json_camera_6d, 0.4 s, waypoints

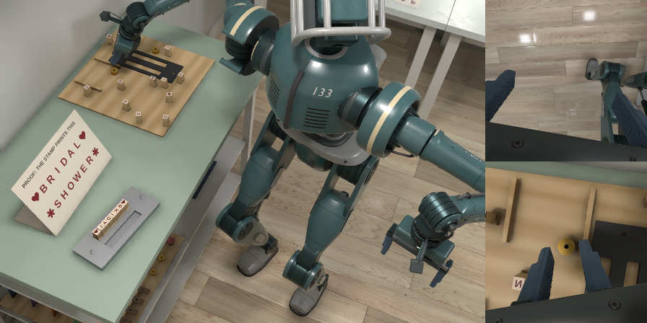R -413 -340 1975, -49 47 74, 5 -82 56, 30. L 360 222 1311, -5 61 79, -78 -52 35, 110. Base. Camera 1456, 5 -61 -79
{"right": {"position": [-0.413, -0.340, 1.975], "rotation": [-0.873, -0.311, -0.376, 0.051, -0.824, 0.564], "gripper": 0.030}, "left": {"position": [0.360, 0.222, 1.311], "rotation": [-0.626, 0.598, -0.501, -0.778, -0.520, 0.352], "gripper": 0.110}, "base": [0.000, 0.000, 0.000]}

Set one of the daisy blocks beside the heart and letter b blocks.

{"right": {"position": [-0.448, -0.439, 2.074], "rotation": [-0.813, -0.463, -0.352, 0.169, -0.766, 0.620], "gripper": 0.030}, "left": {"position": [0.360, 0.222, 1.311], "rotation": [-0.626, 0.598, -0.501, -0.778, -0.520, 0.352], "gripper": 0.110}, "base": [0.000, 0.000, 0.000]}
